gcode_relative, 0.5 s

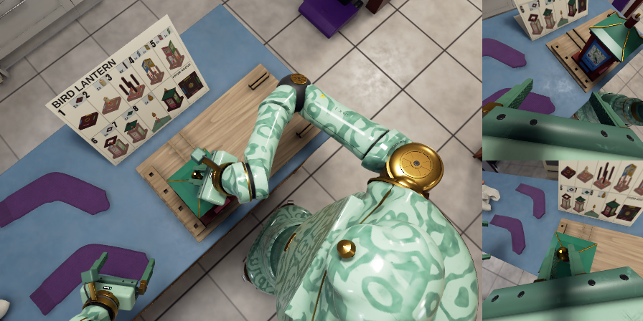R 444 -1 1164, 61 17 -78, 26 -96 0, 21. L 479 266 1097, 27 -57 -78, -90 -44 1, 110. Base. Camera 278 56 1938, 12 -19 -98, -84 -54 0

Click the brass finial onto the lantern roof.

T1 G91 G1 X-1.6 Y-0.2 Z-22.0 A0.0 B0.0 C0.0 S0.0
